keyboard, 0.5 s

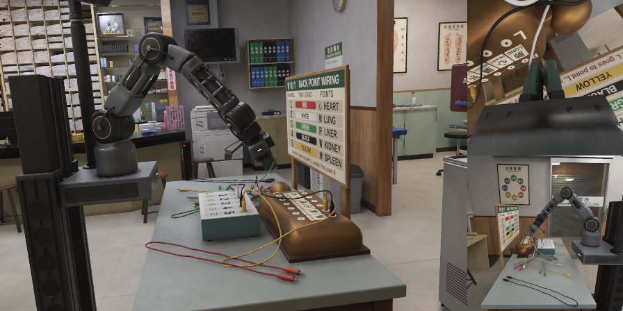R 104 222 1129, 47 84 29, -8 -29 95, 11. Base. Camera 390, -1 16 99, 100 6 0

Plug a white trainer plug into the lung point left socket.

> d5 f40 s40 k14 q13 l3 x10
